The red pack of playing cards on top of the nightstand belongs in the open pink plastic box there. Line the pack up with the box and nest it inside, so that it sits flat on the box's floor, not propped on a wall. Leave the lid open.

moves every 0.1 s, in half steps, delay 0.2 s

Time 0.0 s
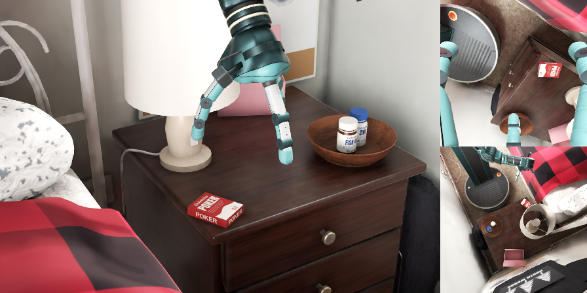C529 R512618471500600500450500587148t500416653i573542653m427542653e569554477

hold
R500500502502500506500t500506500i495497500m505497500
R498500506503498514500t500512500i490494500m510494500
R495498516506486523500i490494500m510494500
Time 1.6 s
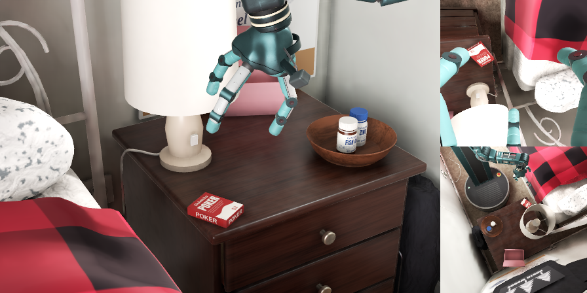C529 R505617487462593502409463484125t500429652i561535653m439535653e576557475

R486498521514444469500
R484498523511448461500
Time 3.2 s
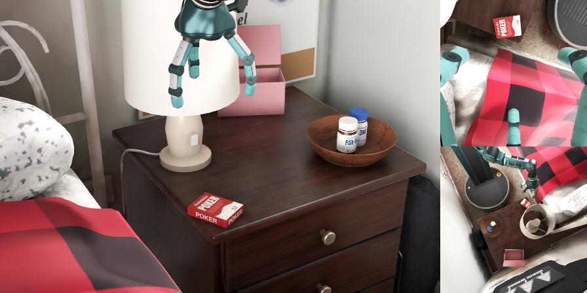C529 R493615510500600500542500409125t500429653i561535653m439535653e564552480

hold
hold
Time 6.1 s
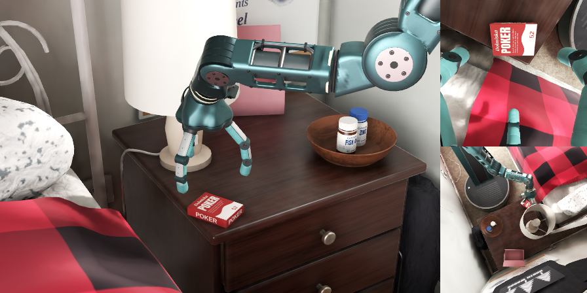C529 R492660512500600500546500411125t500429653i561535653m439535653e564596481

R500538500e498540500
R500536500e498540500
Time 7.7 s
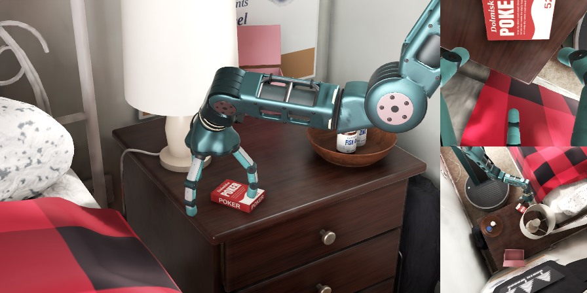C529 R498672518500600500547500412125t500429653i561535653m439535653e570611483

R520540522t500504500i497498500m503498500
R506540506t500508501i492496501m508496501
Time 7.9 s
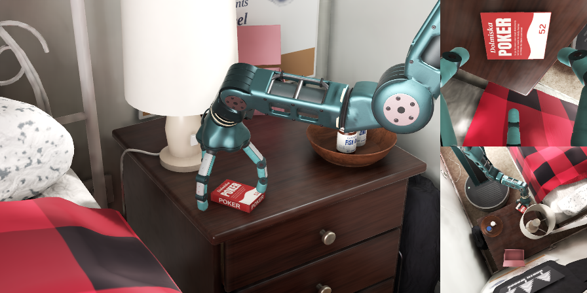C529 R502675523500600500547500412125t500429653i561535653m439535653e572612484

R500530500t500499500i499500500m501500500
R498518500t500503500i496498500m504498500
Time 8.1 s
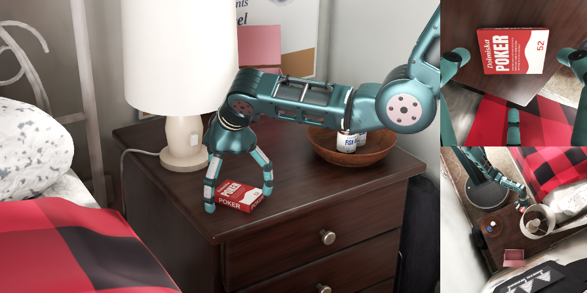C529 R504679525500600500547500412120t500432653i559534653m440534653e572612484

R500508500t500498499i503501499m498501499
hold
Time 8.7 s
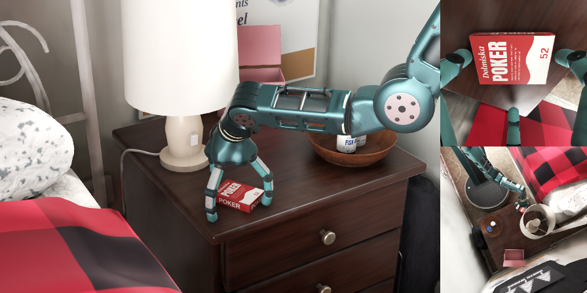C529 R504683525500600500547500412117t500433652i558534652m442533652e572612484

Ri489494500m510494500
Rt500497500i499499500m501499500
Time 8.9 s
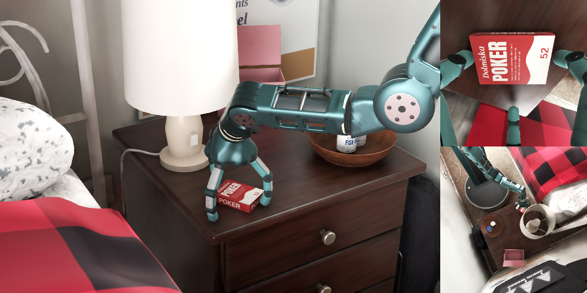C529 R504683525500600500547500412104t500440652i552530652m448530652e572612484

Rt500499501i494497501m503499501
Rt500503500i490494500m505497500
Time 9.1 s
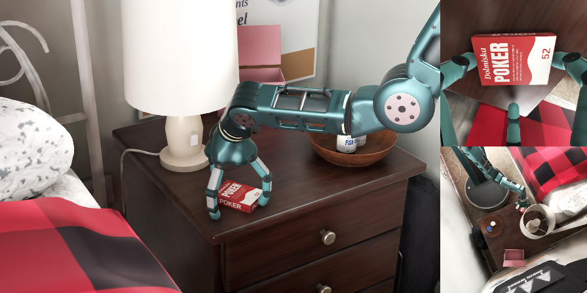C529 R504683525500600500547500412100t500441652i552530652m452527652e572612484

Rt500506500i491495500
Rt500512499i489493499m510494499
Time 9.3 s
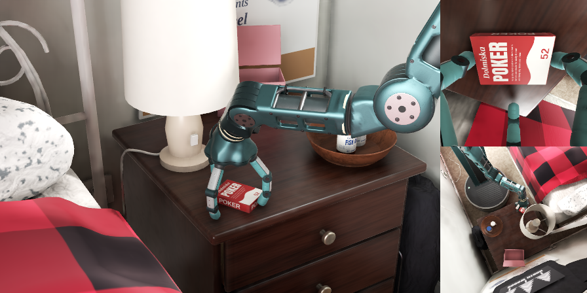C529 R504683525500600500547500412099t500438653i550529653m453527653e572612484

Rt500513500i489493499m508495499
Ri488493499
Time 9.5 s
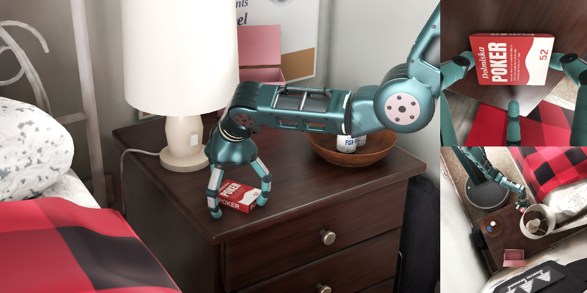C529 R504683525500600500547500412095t500439652i549528653m458525652e572612484

Ri488492499
R500492500i487492499
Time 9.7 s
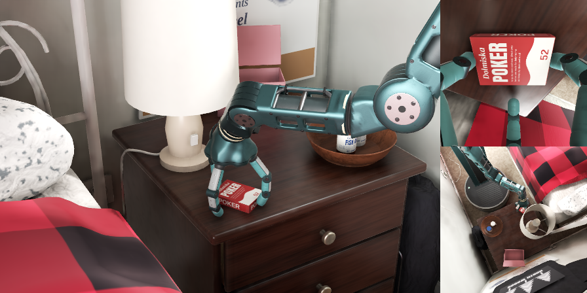C529 R504683525500600500547500412090t500440652i550529652m463522652e572612484

R504478500500504500500
R514460505500514500500
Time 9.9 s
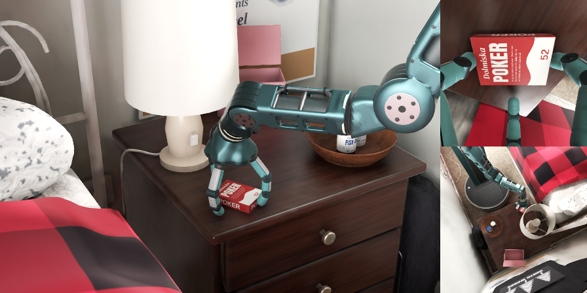C529 R504682525500600500547500412090t500441653i550529652m463521652e572612484

R527446512502528500500
R544440521504546504500
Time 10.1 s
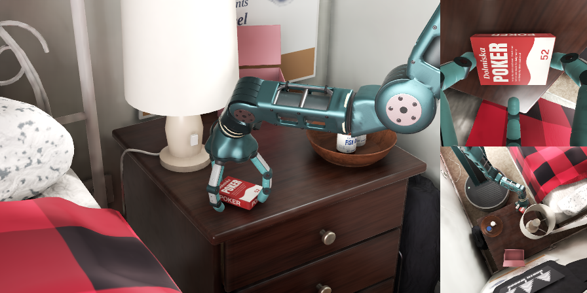C529 R505678525499600500543500410089t500441653i550529652m463521652e573612484

R556442528503560510500
R562450535501566514500i487491499
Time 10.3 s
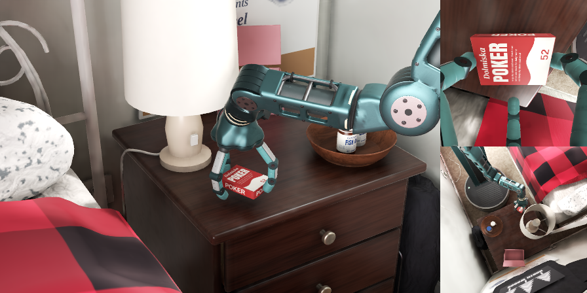C529 R509671527498600502527502404089t500441653i550529652m463521652e576613483

R559458543499568518500i487491499
R552466548496570520500i487491499
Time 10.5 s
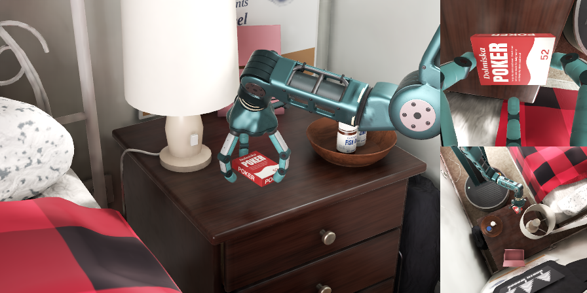C529 R516666531493600503503503400089t500441653i550529652m463521652e580614483

R548472552496570520500i487491499
R542478557494570522500i488491499
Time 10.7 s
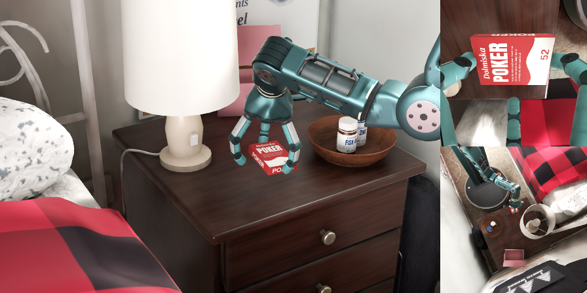C529 R521662536486599505476501403089t500441653i550529652m464521652e582615484

R535482561490568521500i488491499
R527484566488566521500i488491499
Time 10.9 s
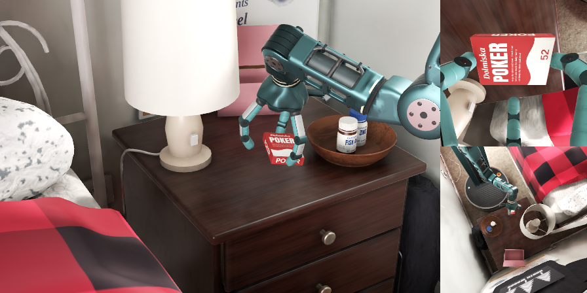C529 R526659543479597507452496413089t500441653i550529652m464521652e582614485

R523488570486568519500i488491499
R517492569485568519500i488491499
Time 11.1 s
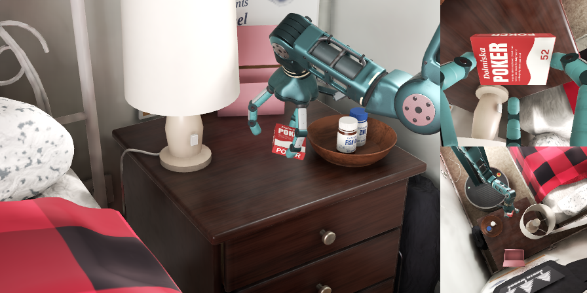C529 R529658550473596509432487428089t500441653i550529652m464521652e581613489

R513494571485568517500i488490499
R511496571483568515500i488490499
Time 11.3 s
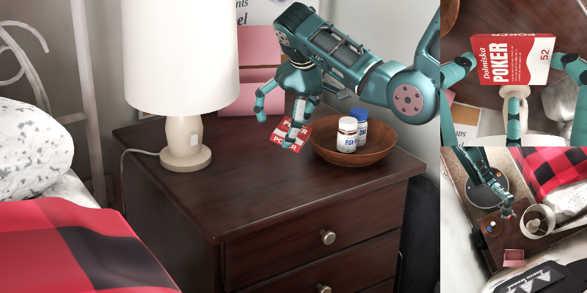C529 R530657558468594511417478449089t500441653i550529652m464521652e579611495

R509496569483568515500i488490499
R507498565483570515500i488490499
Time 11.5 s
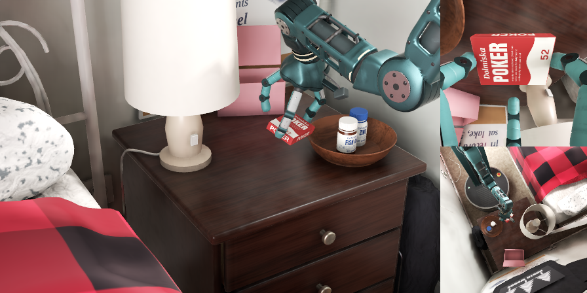C529 R531656565466593513408470473089t500441653i550529652m464521652e576608502

R505498561483570515500i488490499
R504498556483568513500i488490499
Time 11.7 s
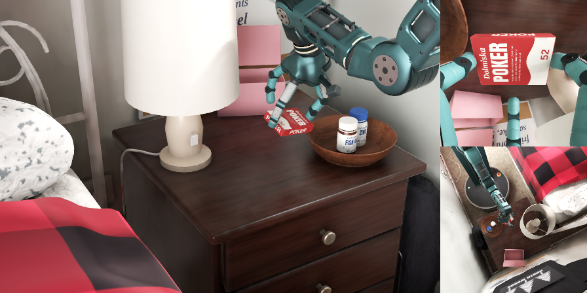C529 R532656573464592516407464500089t500441653i550529652m464521652e574604510

R504498552483568513500i488490499
R504498548483570515500i488490499
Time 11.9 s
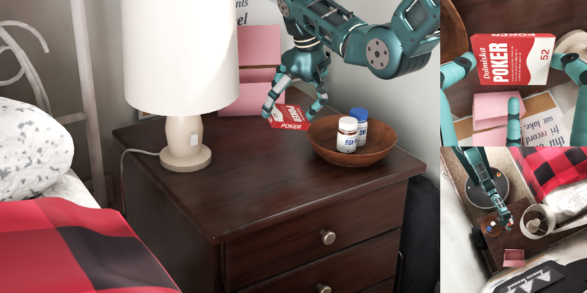C529 R532656579464591519412460526089t500441653i550529652m464521652e573600517

R505498544483570515500i488490499
R503498540483568515500i488490499
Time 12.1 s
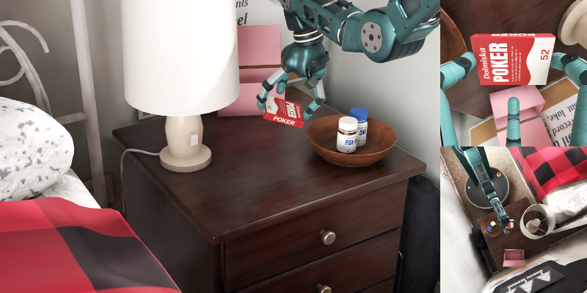C529 R533656584465591523425458551089t500441653i550529652m464521652e572595523

R503496536483568515500i488490499
R504496532483570515500i488490499
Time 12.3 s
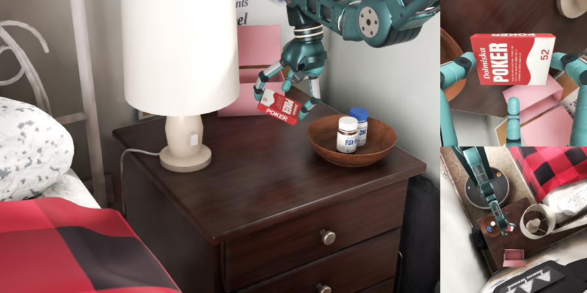C529 R533656590467591526448459575089t500441653i550529652m464521652e572590528

R502496530483568515500i488490499
R500494530483568517500i488490499
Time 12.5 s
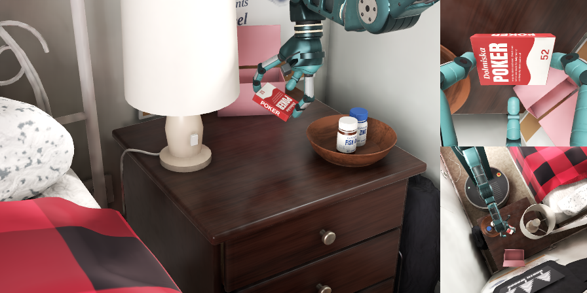C529 R533656593469591528466462586089t500441653i550529652m464521652e573587532

R500494528483568517500i488490499
R498494524483570517500i488489499
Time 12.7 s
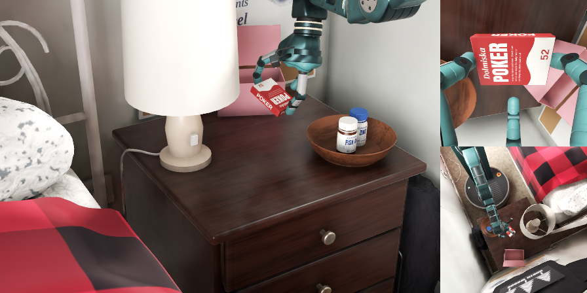C529 R533655596471591530491466594089t500441653i550529652m464521652e574583536

R496494522483568517500i488489499
R494494522485568515500i488489499
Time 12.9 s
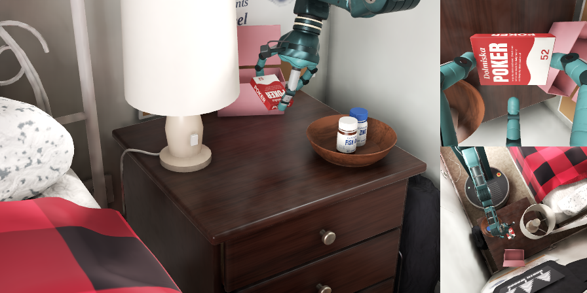C529 R533655599474591531518473594089t500441653i550529652m464521652e575581538

R490492523485568515500i488489499
R488494521485570517500i488489499
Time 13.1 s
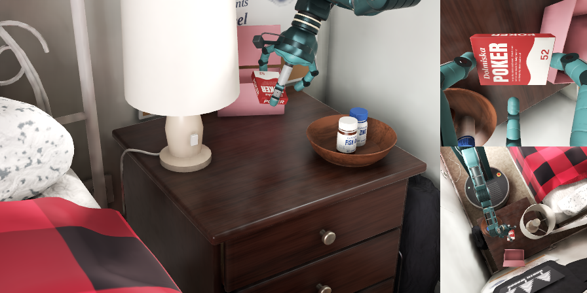C529 R532654602478592532549482585089t500441653i550529652m464521652e576581538

R486494521487570517500i488489499
R482496521489570515500i488489499
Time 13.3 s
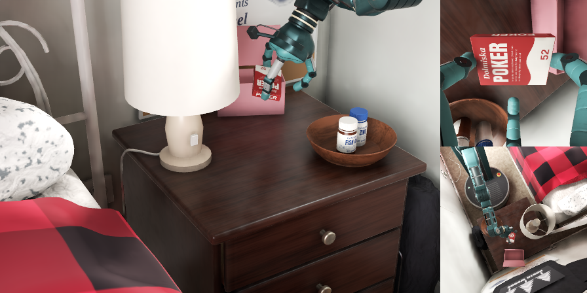C529 R531653604481593532571491570089t500441653i550529652m464521652e576581538

R478494522491570515500i488489499
R476496522493570515500i488489499
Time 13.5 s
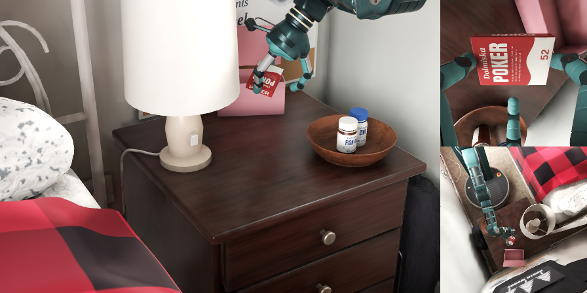C529 R529653606483593533584496555089t500441653i550529652m464521652e576583537

R474496522495570516500i488489499
R470496524497570516500i489489499
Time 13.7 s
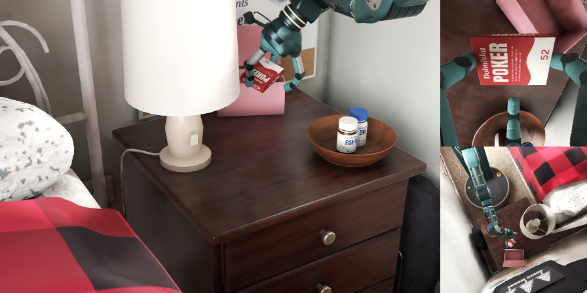C529 R527653609487593533595502530089t500441653i550529652m464521652e575585535

R468498522499570516500i489489499
R470498520501564514500i489489499
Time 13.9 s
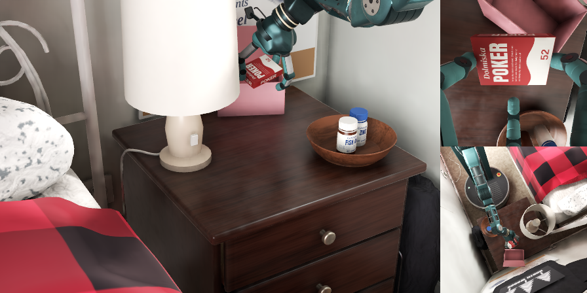C529 R524652611491593535600508504089t500441653i550529652m464521652e573586533

R475500516503554512500i489489499
R481498513505538510500i489488499
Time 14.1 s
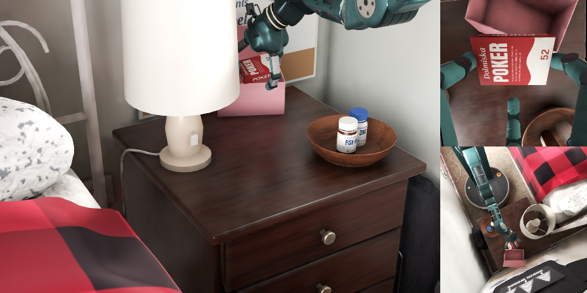C529 R521652613495593536597514479089t500441653i550529652m464521652e570586532

R487498507504524506500i489488499
Ri489488499
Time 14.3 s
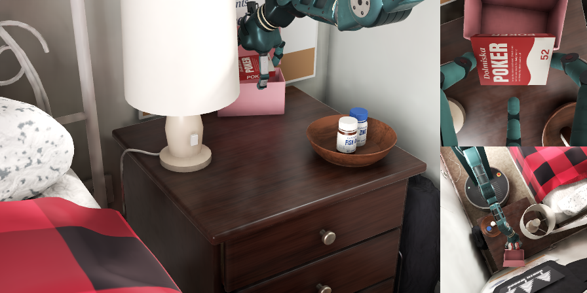C529 R518652615497592538592518465089t500441653i550529652m464521652e568586531

R498498500502502500500i489488499
R500500500i489488499
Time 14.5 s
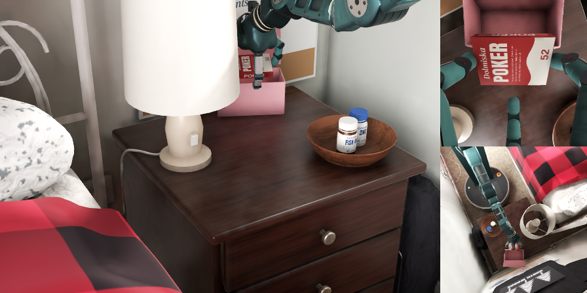C529 R518652615498592539590519460089t500441653i550529652m464521652e567585531

Ri489488499
Ri489488499
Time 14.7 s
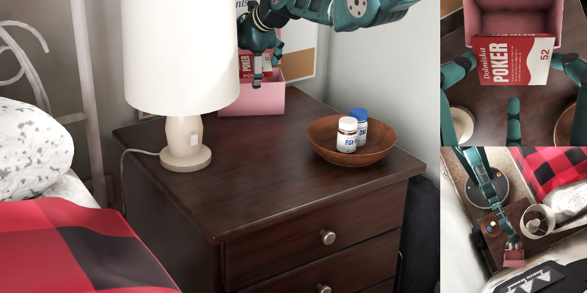C529 R518652615498592539590519461089t500441653i550529652m464521652e567585530

Ri489488499
Ri489488499
R500498500i489488499
Ri489488499e502514496
Ri489488499
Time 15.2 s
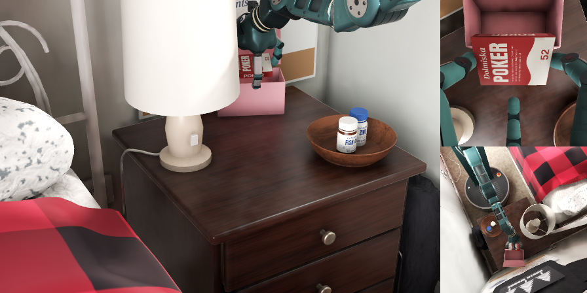C529 R518652615498592539590519461089t500441653i550529652m464521652e567585530

Ri489488499e504522494
Ri489488499e504524494
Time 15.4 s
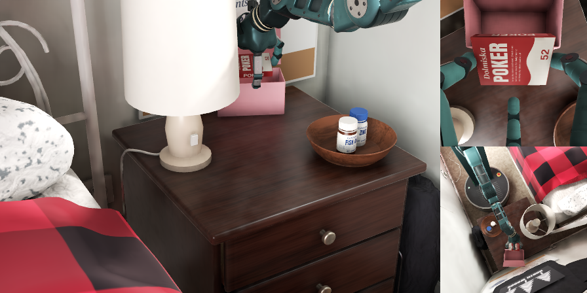C529 R518652615498592539590519461089t500441653i550529652m464521652e567587530

Ri490488499e504528494
Rt499510500i490488499e502526496
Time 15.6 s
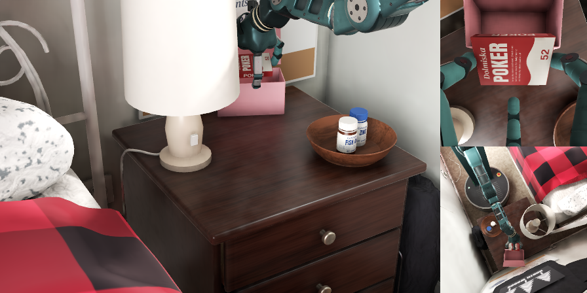C529 R518652615497592539590519461089t500441653i550529652m464521652e568590529

R500498500t499510500i490488499e502528496
Rt499510500i490488499e502530496
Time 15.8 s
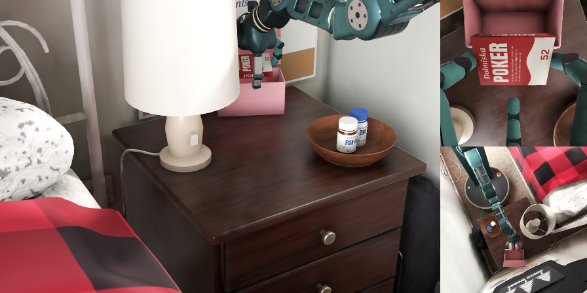C529 R518652615497592539590519461089t500441653i550529652m464521652e568593529

Ri490488499e502532498
Rt499511500i490488499e502532498
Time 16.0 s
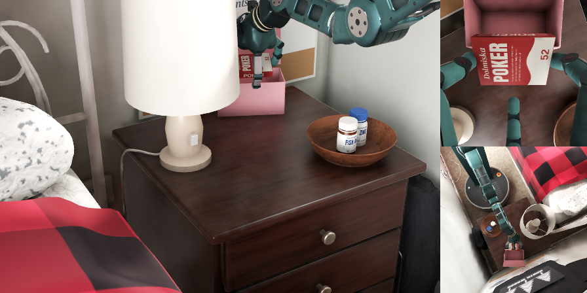C529 R518652615497592539590519461089t500441653i550529652m464521652e568596529

Rt499511500i490488499e502534498
Rt499510500i490488499e500536500
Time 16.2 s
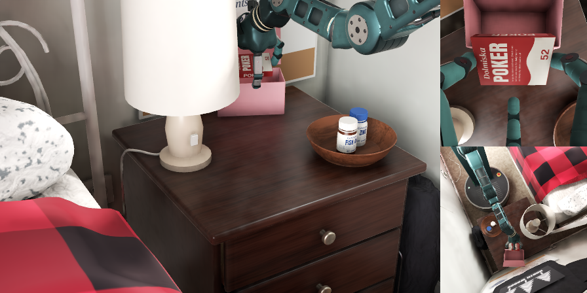C529 R518652615497592539590519461089t500441653i550529652m464521652e568600529

R500498500i490488499e500536500
Ri490488499e500536502
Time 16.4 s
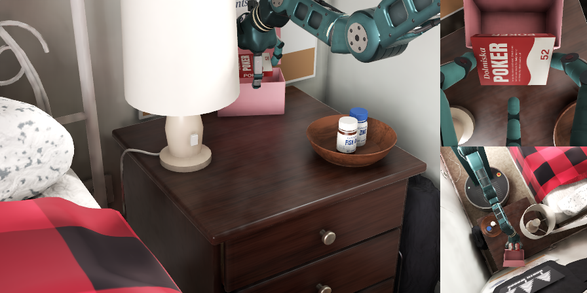C529 R518652615497592539590519461089t500441653i550529652m464521652e568604529

Ri490488499e498536504
Ri490488499e498536504
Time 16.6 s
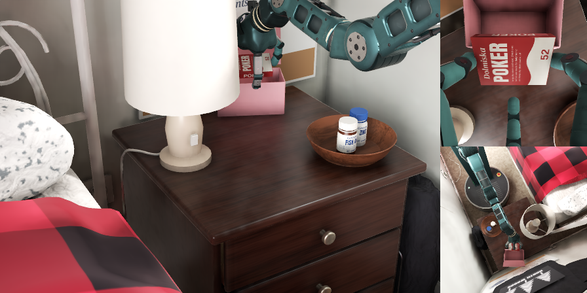C529 R518652615497592539590519461089t500441653i550529652m464521652e568608529

Ri490488499e498534504
Ri490488499e498534506
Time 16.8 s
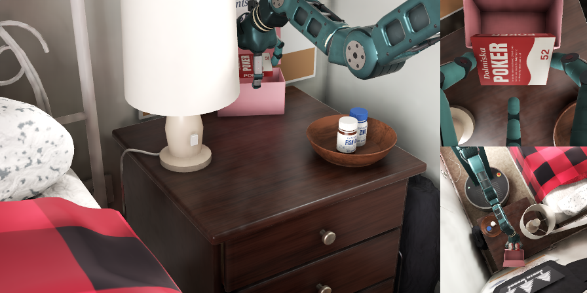C529 R518652615497592539590519461089t500441653i550529652m464521652e568612529

Ri490488499e498534506
Ri490488499e495532508
